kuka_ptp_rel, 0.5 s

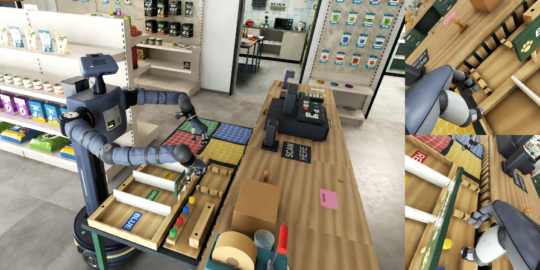R joints 85 20 -61 38 99 -86 -63, 690 -159 180, 0 0 -100, 18 98 0, 44, tips 14 17 124, 24 76 126, 6 76 125, -10 40 66, -21 39 60. L joints 81 42 -70 106 57 -83 53, 584 149 178, -1 0 -100, -99 12 1, 30, tips 15 -24 125, 24 -69 126, 6 -69 126, -10 -40 66, -21 -39 60. Torso joints 632. Base. Camera 1057 -1026 929, -31 82 -49, 92 39 5

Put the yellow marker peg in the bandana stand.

R: PTP_REL {A1 -5.85, A2 -0.01, A3 -1.89, A4 -0.92, A5 1.15, A6 4.76, A7 -5.37}
R: GRIP(43.9)
L: PTP_REL {A1 -0.09, A2 0.04, A3 -0.04, A4 0.00, A5 -0.06, A6 0.10, A7 0.00}
L: GRIP(29.5)
